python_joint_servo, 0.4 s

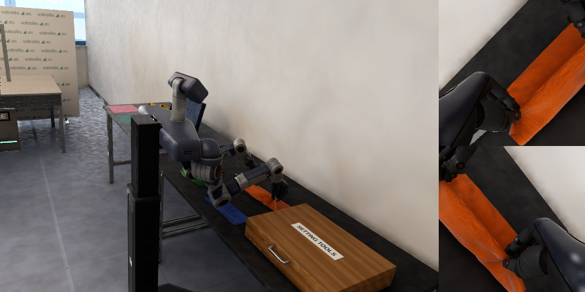R joints -40 45 42 80 -13 -86 -30, 574 -46 912, -8 -1 -100, 89 46 -7, 0, tips 15 38 125, 22 51 126, 5 50 126, -13 47 122, -27 49 109. L joints 22 37 -40 92 17 -89 19, 549 141 915, -10 -1 -100, -99 8 10, 0, tips 17 -41 124, 19 -53 126, 4 -46 125, -13 -47 122, -27 -49 109. Torso joints 597. Base. Camera -475 -1376 1799, 43 83 -35, 90 -43 8
right.servo_j([-0.692, 0.784, 0.731, 1.395, -0.218, -1.492, -0.516])
right.gripper.move(0.000)
right.move_thumb(0.015, 0.038, 0.125)
right.move_index(0.022, 0.051, 0.126)
right.move_middle(0.005, 0.050, 0.126)
right.move_ring(-0.013, 0.047, 0.122)
right.move_little(-0.027, 0.049, 0.109)
left.servo_j([0.389, 0.651, -0.707, 1.612, 0.294, -1.560, 0.334])
left.gripper.move(0.000)
left.move_thumb(0.017, -0.041, 0.124)
left.move_index(0.019, -0.053, 0.126)
left.move_middle(0.004, -0.046, 0.125)
left.move_ring(-0.013, -0.047, 0.122)
left.move_little(-0.027, -0.049, 0.109)
torso.move(0.597)
base.move(0.000, 0.000, 0.000)

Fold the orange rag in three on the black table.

right.servo_j([-0.568, 0.953, 0.692, 1.086, -0.305, -1.502, -0.477])
right.move_thumb(0.018, 0.061, 0.115)
right.move_index(0.020, 0.036, 0.120)
right.move_middle(0.005, 0.044, 0.123)
left.servo_j([0.336, 0.795, -0.678, 1.370, 0.414, -1.555, 0.315])
left.move_thumb(0.018, -0.061, 0.116)
left.move_index(0.020, -0.037, 0.120)
left.move_middle(0.005, -0.041, 0.123)
left.move_ring(-0.013, -0.048, 0.122)
